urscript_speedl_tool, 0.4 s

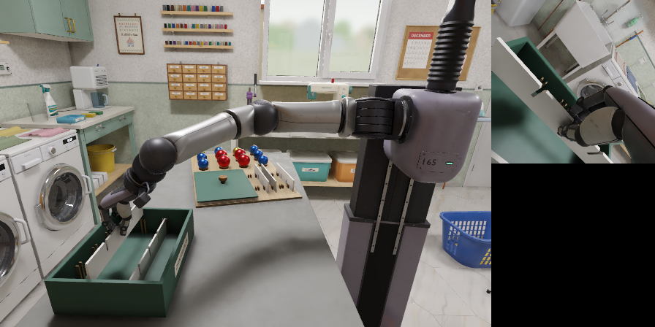R -267 341 503, -1 100 4, -100 -2 7, 0, tips 13 33 105, 20 46 105, 5 47 106, -9 35 51. Base. Camera 1315, 1 34 94, 100 -2 0

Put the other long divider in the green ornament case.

speedl(in_tool([0.001, 0.000, 0.041, 0.00, 0.00, 0.00]), a=5)
rq_move(254)
set_thumb([0.000, 0.000, 0.000])
set_index([0.000, 0.000, 0.000])
set_middle([0.000, 0.000, 0.000])
set_ring([0.000, 0.000, 0.000])
set_base([0.000, 0.000, 0.000])
